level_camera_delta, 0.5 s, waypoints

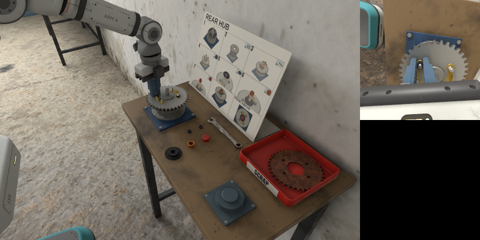R -111 512 760, 0 100 0, 74 0 67, 12. Base. Camera 605, -3 65 76, 100 4 0

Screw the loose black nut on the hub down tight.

R501500501500508500515 B500500500
